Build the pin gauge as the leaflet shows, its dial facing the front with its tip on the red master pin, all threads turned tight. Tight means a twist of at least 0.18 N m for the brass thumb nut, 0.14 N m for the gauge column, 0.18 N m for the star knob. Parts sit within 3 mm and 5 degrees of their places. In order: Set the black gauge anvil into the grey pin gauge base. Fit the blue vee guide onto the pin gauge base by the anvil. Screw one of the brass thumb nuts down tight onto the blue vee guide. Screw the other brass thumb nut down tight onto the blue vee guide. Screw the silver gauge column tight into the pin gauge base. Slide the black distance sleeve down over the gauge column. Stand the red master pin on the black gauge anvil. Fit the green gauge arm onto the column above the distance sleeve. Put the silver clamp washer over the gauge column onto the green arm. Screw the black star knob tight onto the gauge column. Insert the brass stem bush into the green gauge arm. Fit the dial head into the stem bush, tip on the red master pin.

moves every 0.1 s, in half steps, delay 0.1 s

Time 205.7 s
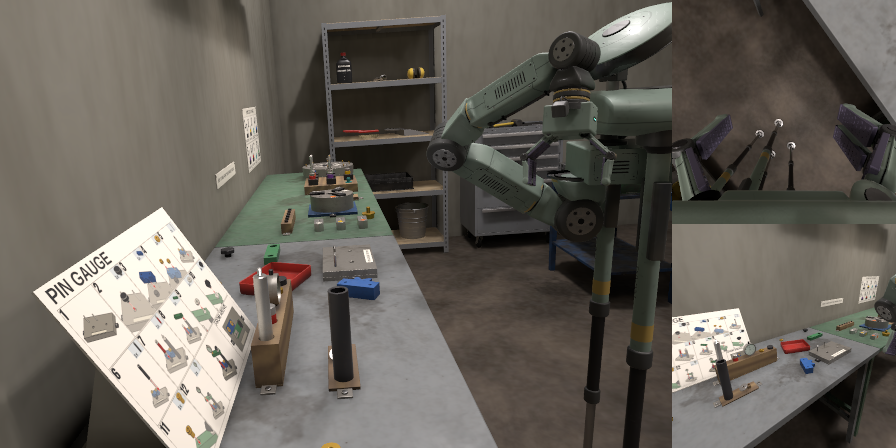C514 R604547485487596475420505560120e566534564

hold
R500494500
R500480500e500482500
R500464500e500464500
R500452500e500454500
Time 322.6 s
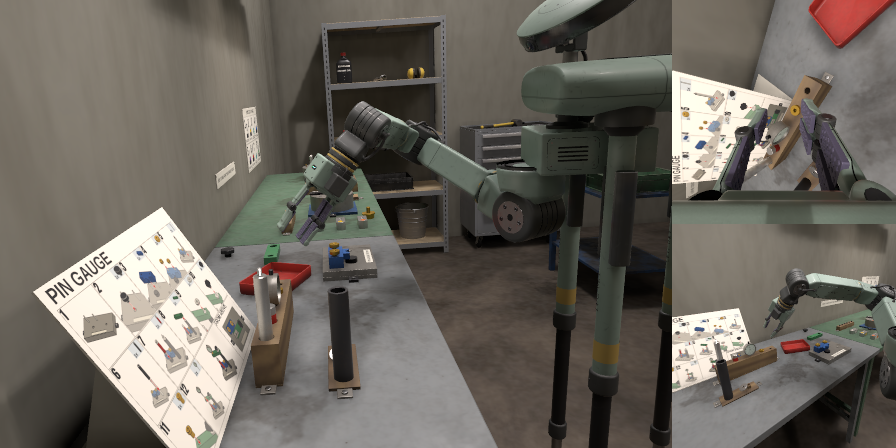C514 R475561490441580489568557546042e548533581

R483472377538432443500
R485472386533434446500
R482470389527436455500
R481470385520436466500
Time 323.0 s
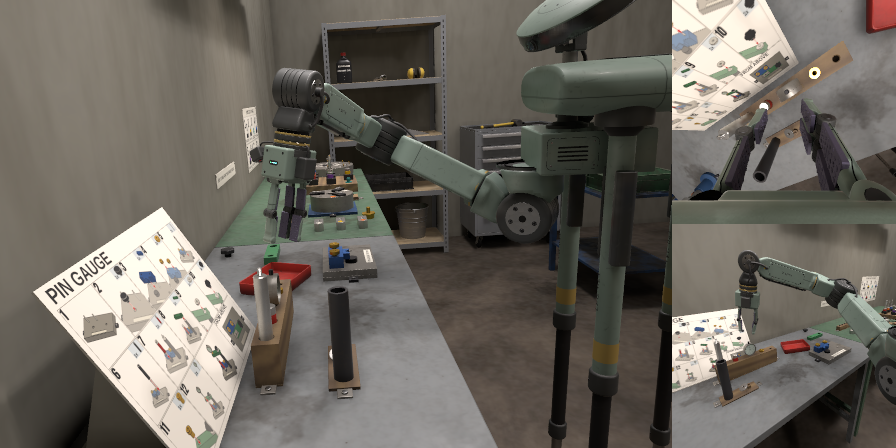C514 R471555466484599494549513586042e524527548

R482472381514444476500
R482480391506462491500
R483492414502480498500
R487512448500492502500
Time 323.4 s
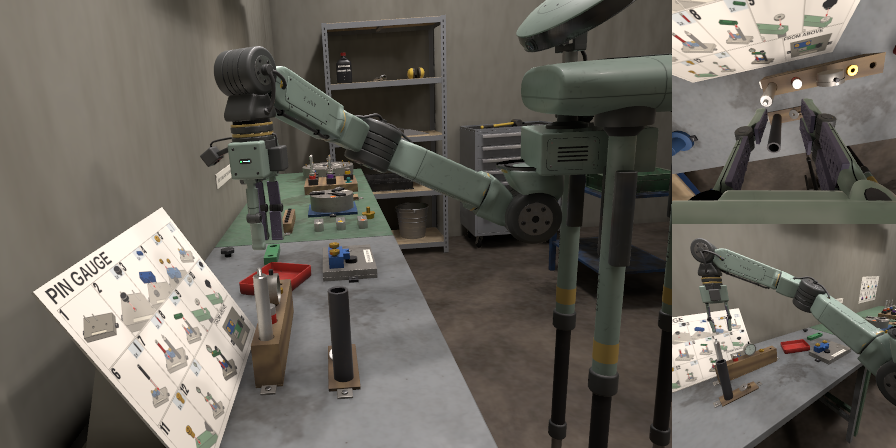C514 R468550442501600500517500599042e517525511

R491522477
R493518496
R496508499
hold
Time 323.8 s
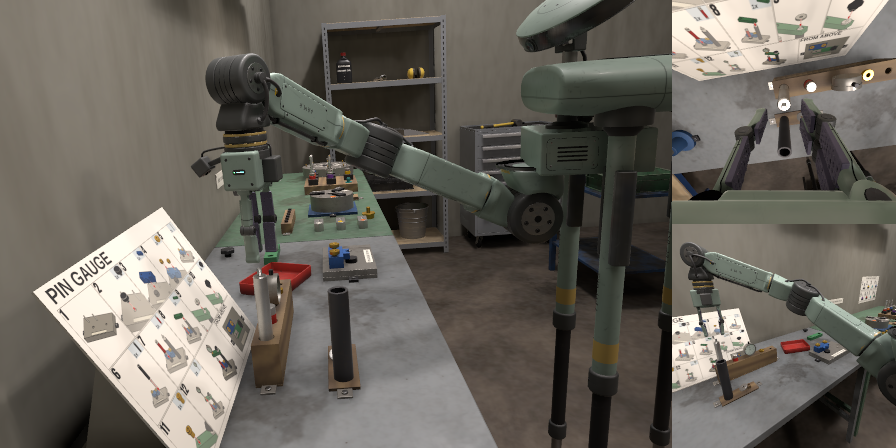C514 R466554437501600500515500599042e516527503

hold
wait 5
R500502500
hold
hold
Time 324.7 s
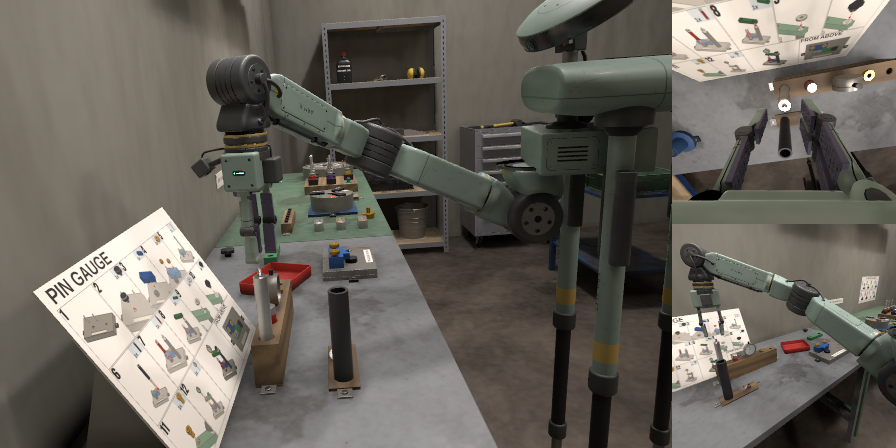C514 R466554437500600500516500599042e516527504

hold
R500518502
R499534504500500502500
R500546502
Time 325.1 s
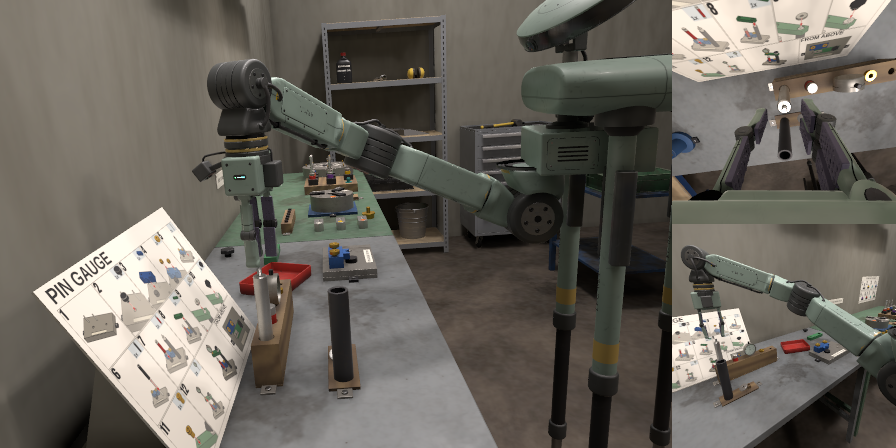C514 R466556437500600500516500599042e516528505

R500546500
R500546500
R500546502
R500538500
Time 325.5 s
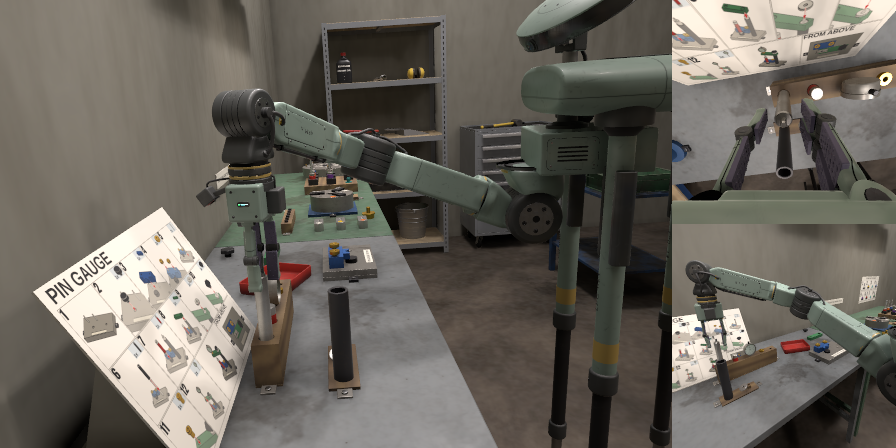C514 R466566438499600500516500599042e514532509

R500526498
R500512500
hold
hold
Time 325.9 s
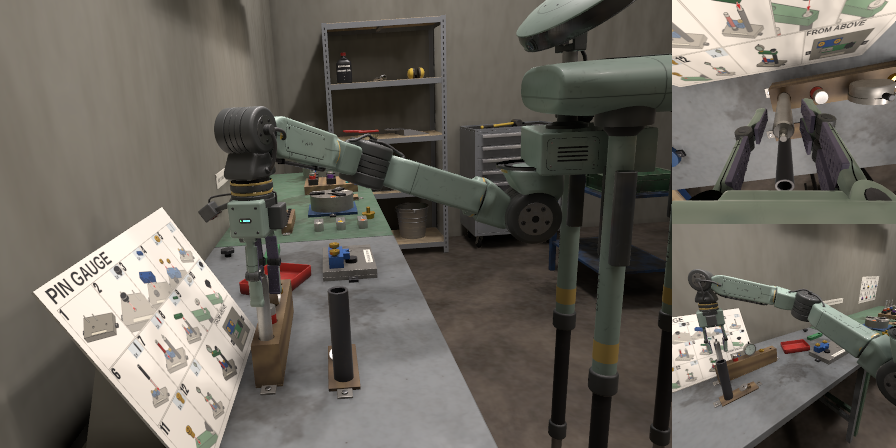C514 R466571438499600500516500599042e513535511

R500500500500500500470
hold
hold
hold
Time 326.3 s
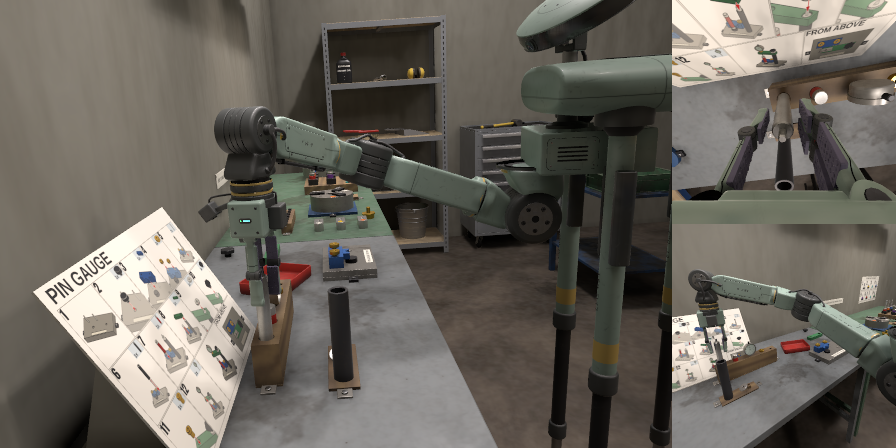C514 R466571438499600500516500599033e513535512

hold
hold
hold
hold
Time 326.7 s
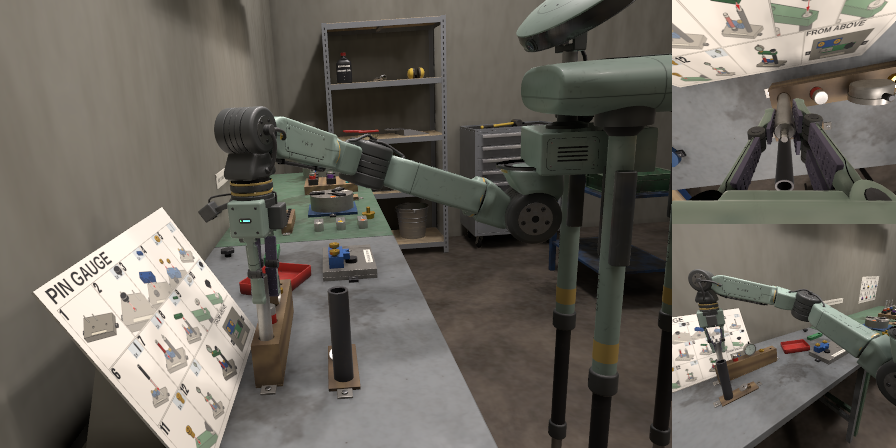C514 R466571438499600500516501599020e513535512

hold
hold
R500476500
R500452500
R500428500
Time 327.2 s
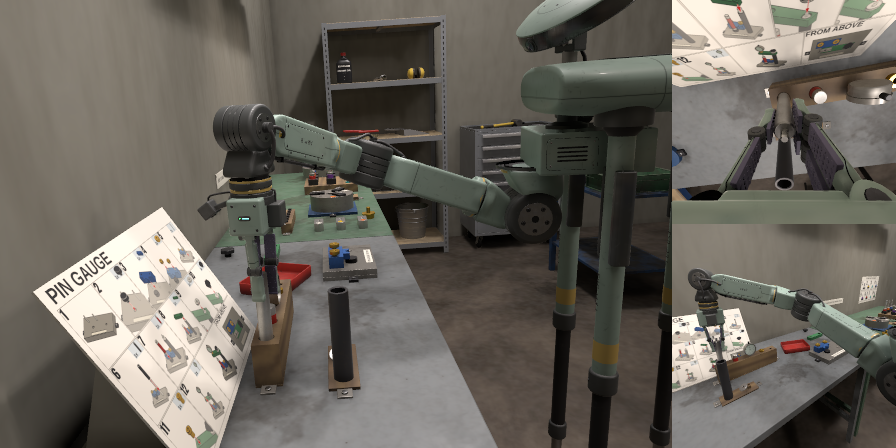C514 R466569438500600500516500599020e513534511

R502420498
R502416498
R503420503
R509434523500496500500
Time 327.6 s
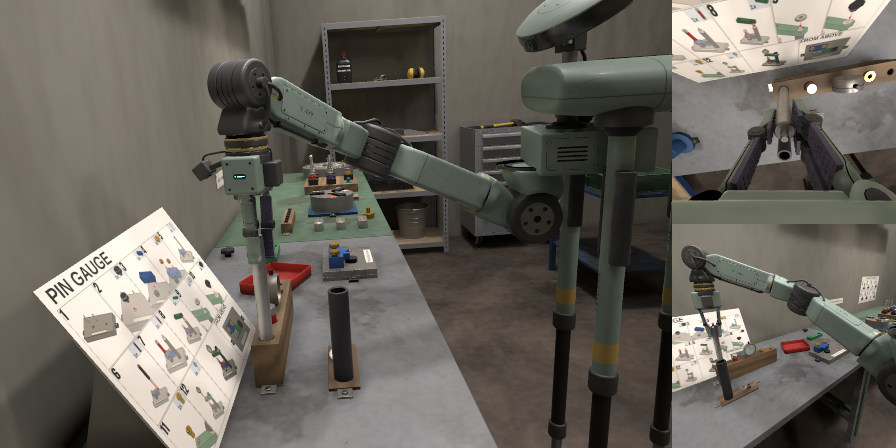C514 R466553438500600500516500599020e516527505

R521454544500488500500
R548476570500474500500
R575490585500456500500
R592498593500436500500
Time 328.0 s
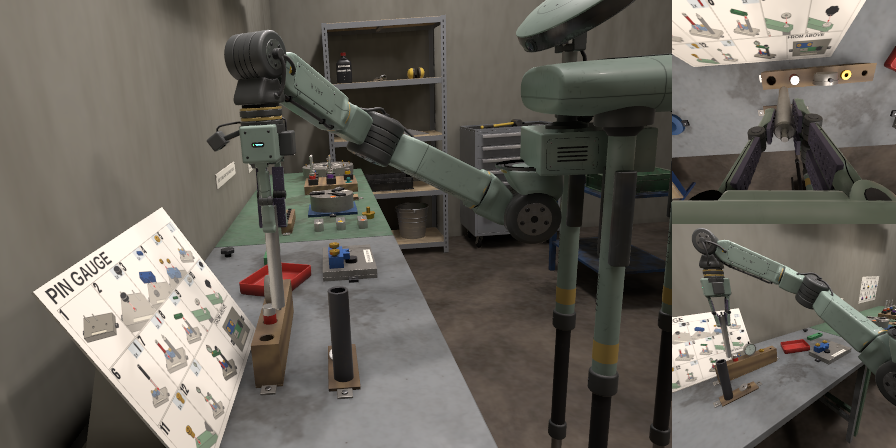C514 R473545448499600500502500600020e518522513

R597502596500422498500
R589504604502416498500
R573504613502416498500e528530613
R561504621503416497500e544522615
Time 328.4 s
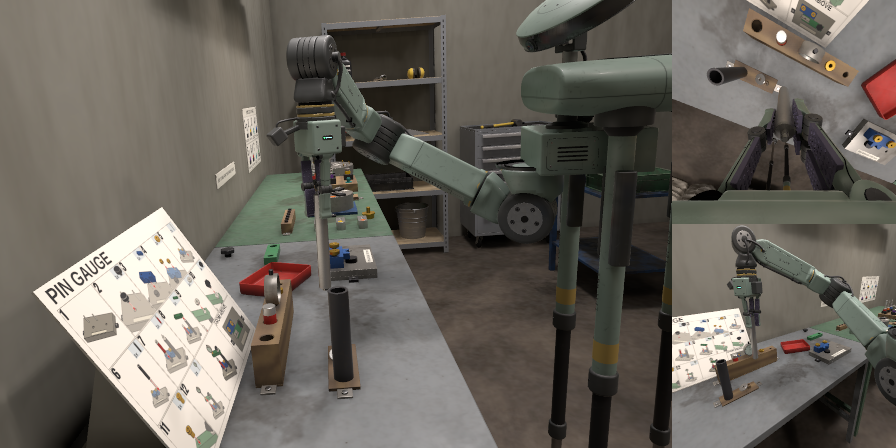C514 R492546469498600500449499586020e522525542

R553504625503416497500e560514614
R545502625500416498500e573510611
R540502628500416498500e585508605
R535504635502414498500e596506600
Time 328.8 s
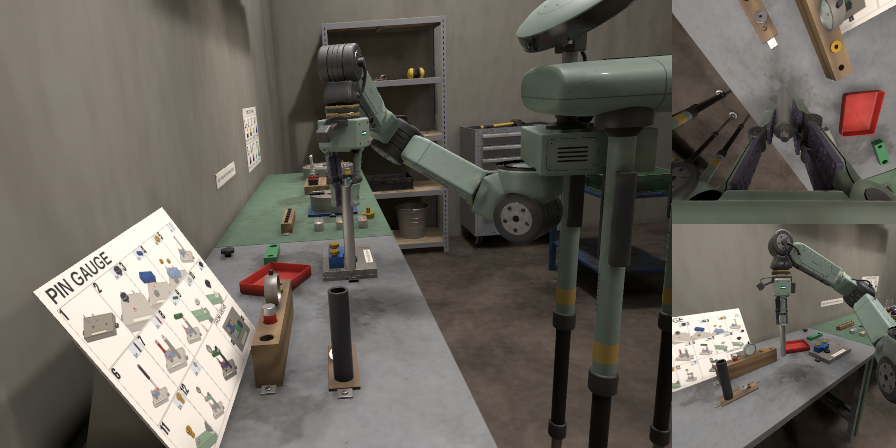C514 R503547496499600499408499540020e534529566

R531504632502416498500e603508589
R525504633500416500500e609506578
R521504634500414500500e612506567
R516502637502414500500e611504554
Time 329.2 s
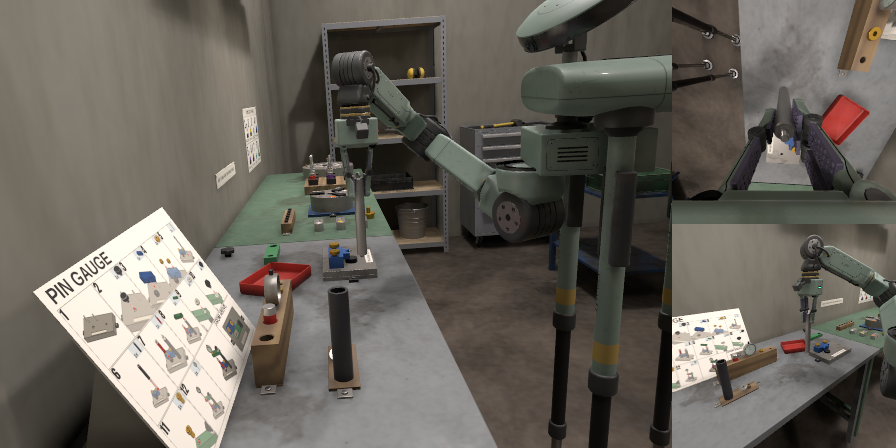C514 R509549524499600499402499479020e555531585

R511502634502416498500e600502539
R502502636502416498500e588500528
R494504636500418500500e571502520
R483504638500416500500e553502512
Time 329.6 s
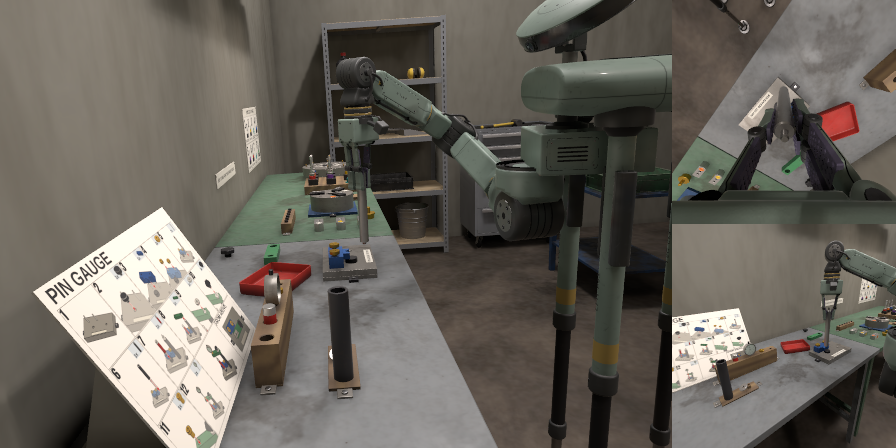C514 R511550552500600500432500427020e577532594

R472504631502420500500e530500505
R464504621502434500500e506502501
R462508602502454500500e494500499
R469528571502470500500e502494498
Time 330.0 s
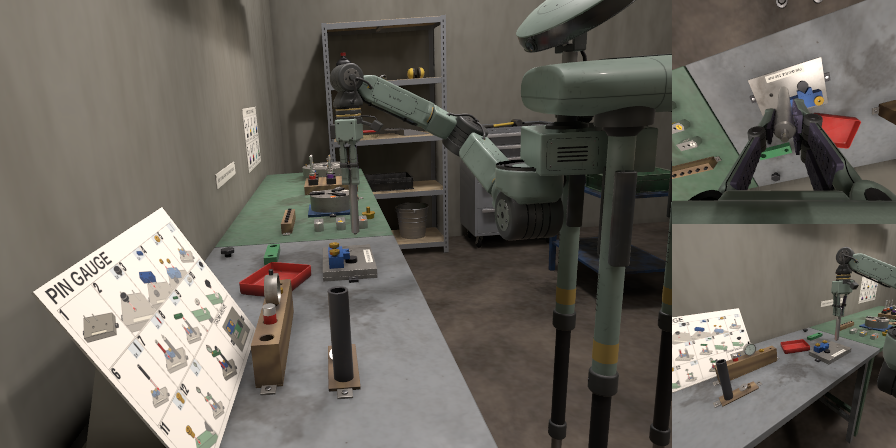C514 R505552579500600499477499403020e584532596

R479546538502484500500e512498501
R490548516502492500500e509512506
R495540505e506518508
R498524500
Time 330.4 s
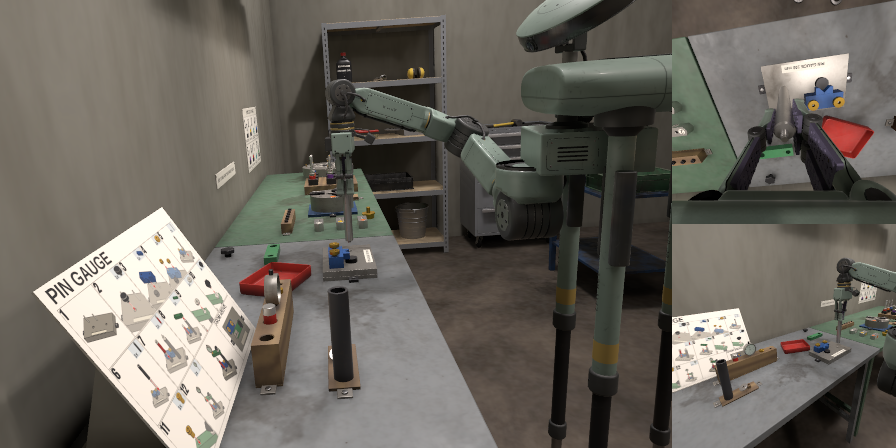C514 R502561587500600500489500401020e585533597

R500508498
R500500500
hold
hold
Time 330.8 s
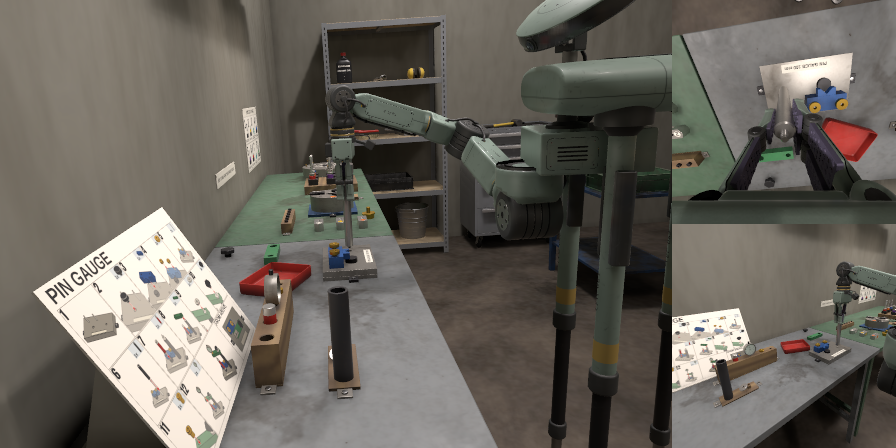C514 R502564587500600500489500401020e585535597

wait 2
R500502498
R500508498498500502500
R500510498
R500508500
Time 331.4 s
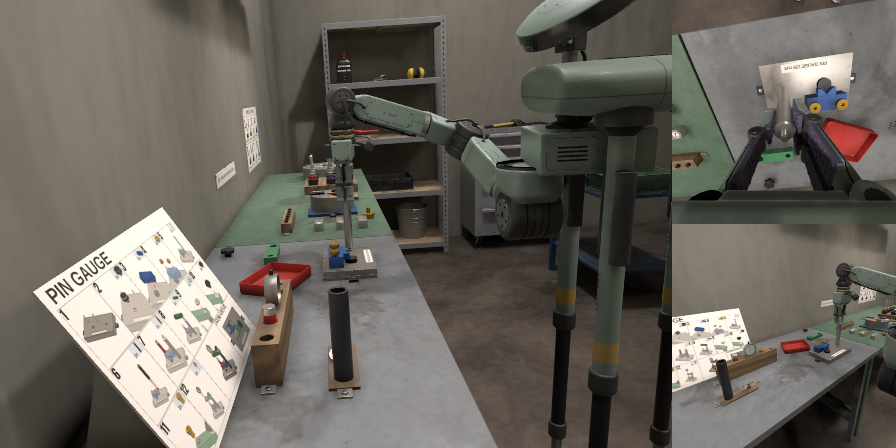C514 R502565587500600500489500401020e586536598

hold
hold
R498502498500548500500
R498502498500598500500
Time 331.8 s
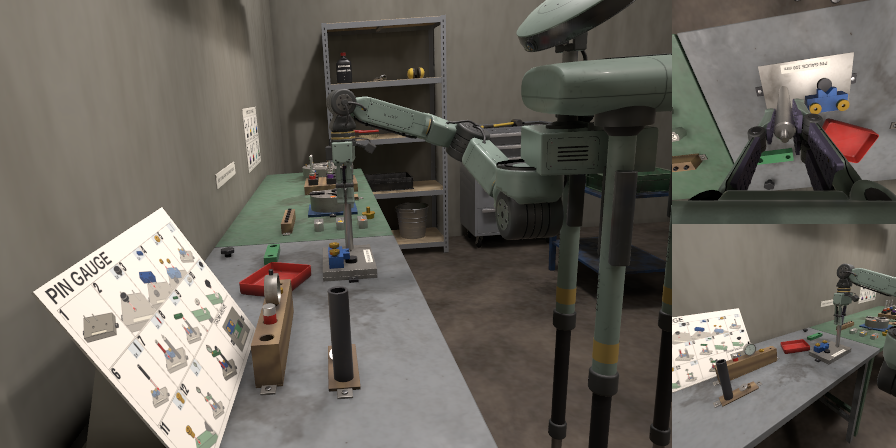C514 R502566587500600499489499401020e586537598

R498502498500620500500e513462487
R498502498498618500500
R498502498498620500500e506480491
R498502498498622500500e503488495
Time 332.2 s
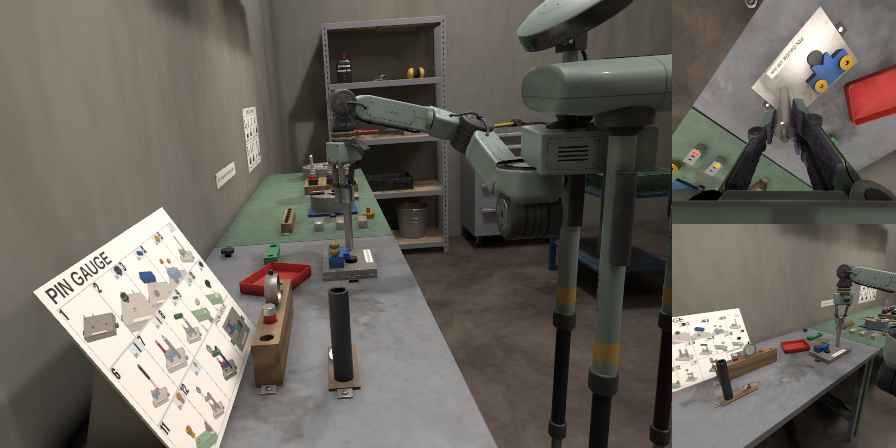C514 R502566587499600500422499437020e589530596

R498502498498624500500e500500500
R498502498498620500500e498498500
R497502497498620500500e498504502
R497502497498622500500e498500500
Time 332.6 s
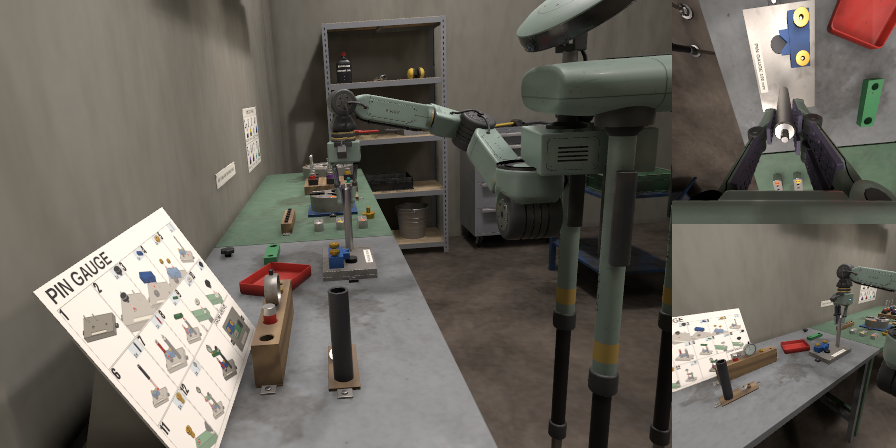C514 R502566587499600500402500519020e589529595

R496502499498620500500e495508503
R498502500498622500500e500500500
R498502500498622500500e498504502
R498500500498622500500e500496498
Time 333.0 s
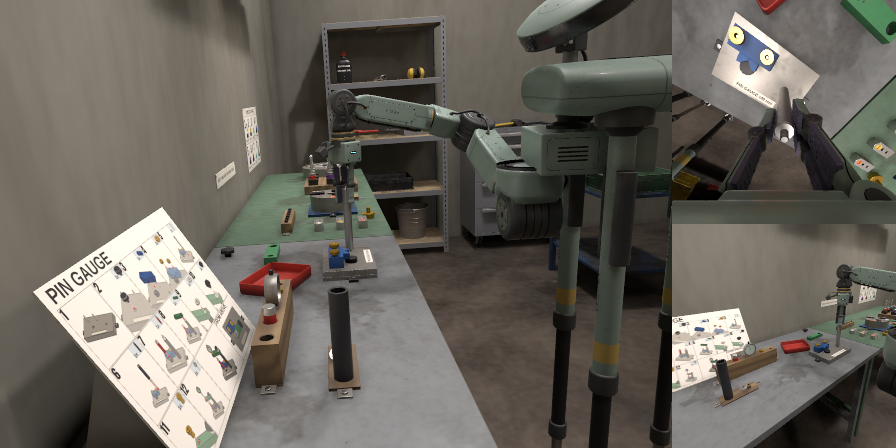C514 R502566587500600500453500588020e589529595

R496500499498620500500e498504502
R498500500500620500500e498498500
R498500500500624500500e500504502
R498500500498622500500
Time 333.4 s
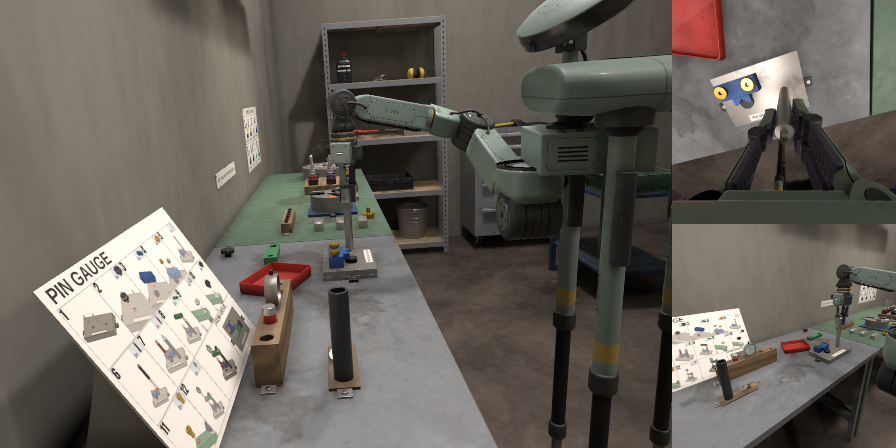C514 R502566587500600500537500593020e589529595

R498500500498622500500e500502500
R498502500500620500500e497508503
R498502500500618500500e499508504
R498502500500618500500e502500500
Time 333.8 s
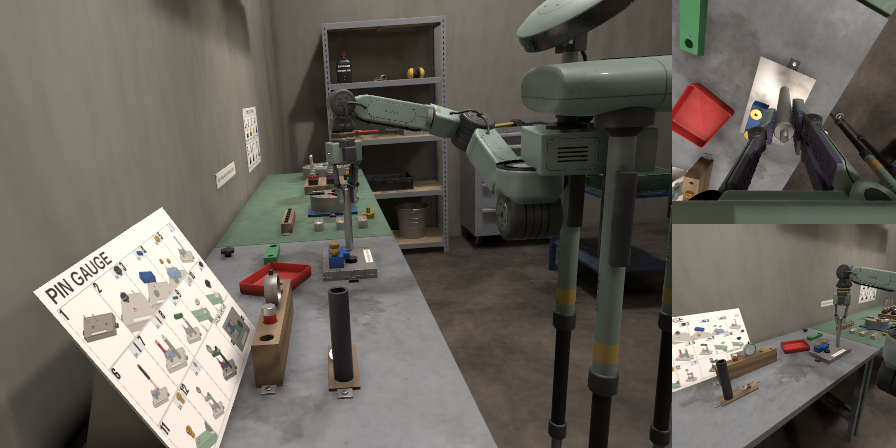C514 R502566587500600500596500529020e589529595

R498502500498620500500e500502500
R498502500498620500500e502496498
R498502500498618500500e502496498
R498502500498614500500e503492497
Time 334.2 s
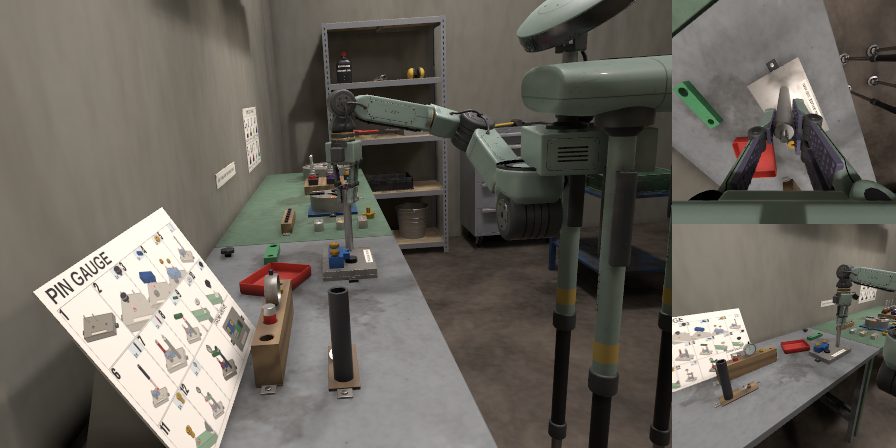C514 R502566587500600500584500446020e589529595

R498500500498572500500
R498500498500528500500
hold
hold
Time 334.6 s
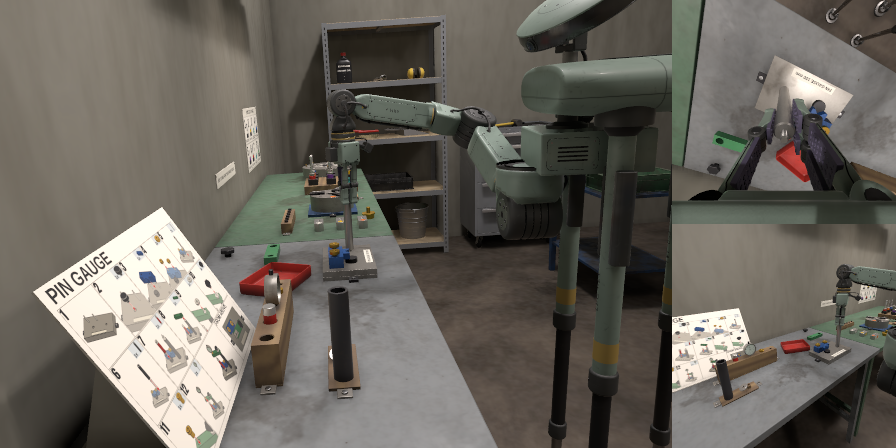C514 R502566587500600500543500410020e589527594

R498504500500448500516
R498504500500398500500
R498504500500376500500
R500500500500376500500
